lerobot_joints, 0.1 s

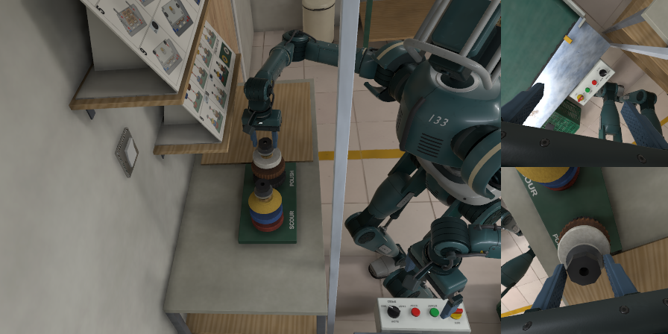R joints 99 49 -87 97 -83 99 -8, 476 -245 996, -1 0 -100, 83 -55 0, 53. L joints -14 109 24 120 110 -89 36, 349 360 1012, 0 0 -100, 0 -100 0, 110. Torso joints 347. Base. Camera 768 636 1906, -17 -65 -74, -92 38 -12
{"right_j1.pos": 98.7, "right_j2.pos": 49.4, "right_j3.pos": -87.1, "right_j4.pos": 96.8, "right_j5.pos": -82.9, "right_j6.pos": 99.0, "right_j7.pos": -8.2, "right_grip.pos": 48, "left_j1.pos": -14.3, "left_j2.pos": 108.6, "left_j3.pos": 24.0, "left_j4.pos": 119.8, "left_j5.pos": 110.0, "left_j6.pos": -88.5, "left_j7.pos": 35.7, "left_grip.pos": 100, "t1.pos": 346.8, "forward.pos": 0.0, "left.pos": 0.0, "turn_left.pos": 0.0}

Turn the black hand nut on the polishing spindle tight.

{"right_j1.pos": 98.8, "right_j2.pos": 49.1, "right_j3.pos": -87.2, "right_j4.pos": 96.4, "right_j5.pos": -82.7, "right_j6.pos": 99.3, "right_j7.pos": -33.9, "right_grip.pos": 48, "left_j1.pos": -14.3, "left_j2.pos": 108.6, "left_j3.pos": 24.0, "left_j4.pos": 119.8, "left_j5.pos": 109.9, "left_j6.pos": -88.5, "left_j7.pos": 35.8, "left_grip.pos": 100, "t1.pos": 347.0, "forward.pos": 0.0, "left.pos": 0.1, "turn_left.pos": 0.0}
